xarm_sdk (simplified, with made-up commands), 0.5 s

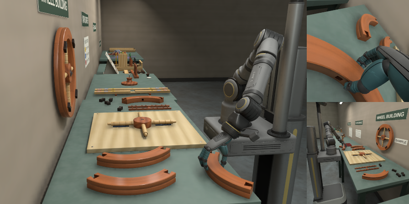R 286 362 27, 0 0 -100, 100 0 0, 38, tips 12 12 105, 17 63 105, 3 63 105. Base. Camera 600 1163 463, -13 -96 -26, -99 13 1
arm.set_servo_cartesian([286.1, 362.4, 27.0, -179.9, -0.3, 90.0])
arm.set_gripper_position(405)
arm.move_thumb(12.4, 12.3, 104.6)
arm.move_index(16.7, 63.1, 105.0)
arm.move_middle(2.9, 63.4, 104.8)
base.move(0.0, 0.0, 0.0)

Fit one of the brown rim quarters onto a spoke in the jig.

arm.set_servo_cartesian([304.7, 354.6, 92.1, -180.0, -0.1, 98.0])
arm.set_gripper_position(247)
arm.move_thumb(15.7, 45.1, 94.7)
arm.move_index(16.6, 39.2, 98.0)
arm.move_middle(3.8, 50.1, 101.9)
base.move(0.1, 0.1, 0.0)
